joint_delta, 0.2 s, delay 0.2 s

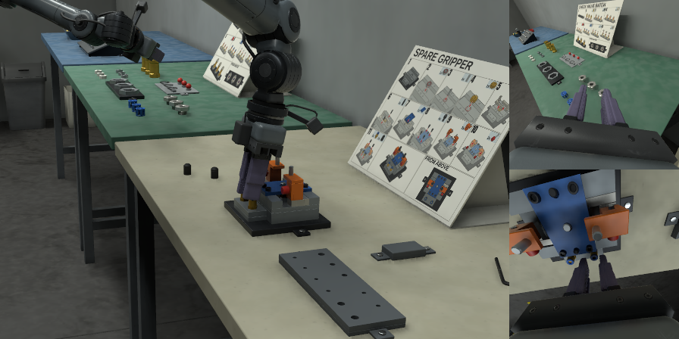R joints 103 41 -129 85 -70 21 -49, 487 -347 63, -21 0 -98, -1 -100 0, 22. L joints 48 76 -76 124 17 -95 -107, 496 477 190, 57 72 -38, 66 -69 -32, 29. Torso joints 437. Base. Camera 91 -1489 455, 32 90 -28, 94 -33 2

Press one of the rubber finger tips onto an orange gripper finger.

R541453528582501478536507 L499500501501502499497500 T499
